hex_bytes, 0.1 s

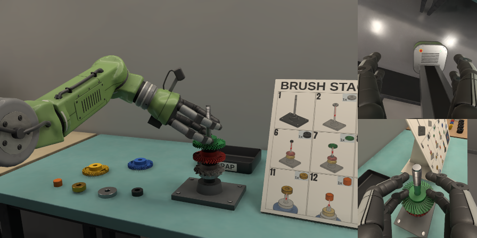R 65 199 737, 86 50 -3, -3 -1 -100, 28, tips 18 -22 147, 18 23 147, -18 23 147, -18 -23 147. L -664 193 652, 0 100 0, 99 0 -11, 126, tips 18 74 147, 18 -74 147, -18 -74 147, -18 74 147. Base. Camera 360, -1 23 97, 100 4 0

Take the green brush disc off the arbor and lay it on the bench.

8008017FB800800800CC58007EF7F38008027F48008008008008017EF7FD7FC800800800800000800800800800800800800800800800800800800800800
